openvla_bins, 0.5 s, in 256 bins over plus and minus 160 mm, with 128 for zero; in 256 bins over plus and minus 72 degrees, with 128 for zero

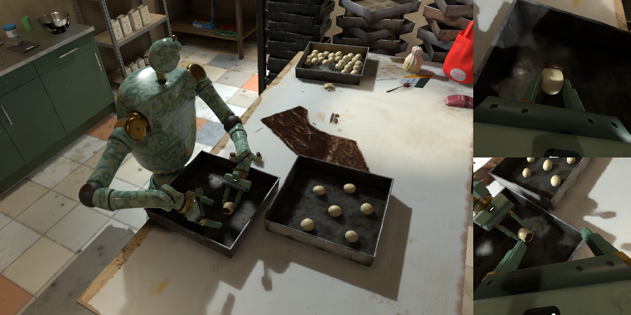R -87 210 1323, 73 34 59, 30 61 -73, 110. L -30 200 1503, -32 95 1, -86 -30 41, 41. Base. Camera 1211, -6 -75 -66

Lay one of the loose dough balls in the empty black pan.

128 128 129 128 128 128 255 130 154 150 129 127 128 94 128 128 128
